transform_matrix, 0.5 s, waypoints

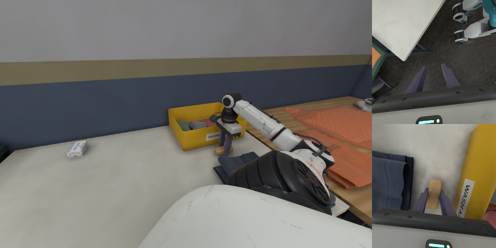R 158 -649 18, 0 0 -100, 67 -74 0, 36. L 365 315 221, 15 -10 -98, -99 -1 -15, 51. Base. Head -66 29. Camera 107 -83 460, 36 -80 -48, -91 -41 0
right matrix: 0.739 0.673 0.001 0.158 0.673 -0.739 -0.004 -0.649 -0.002 0.003 -1.000 0.018; gripper: 0.036
left matrix: -0.008 -0.989 0.149 0.365 -0.995 -0.007 -0.101 0.315 0.100 -0.150 -0.984 0.221; gripper: 0.051
base: 0.000 0.000 0.000
head: -1.150 0.499

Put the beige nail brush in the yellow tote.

right matrix: 0.740 0.669 0.078 0.154 0.673 -0.734 -0.088 -0.656 -0.001 0.117 -0.993 0.086; gripper: 0.033
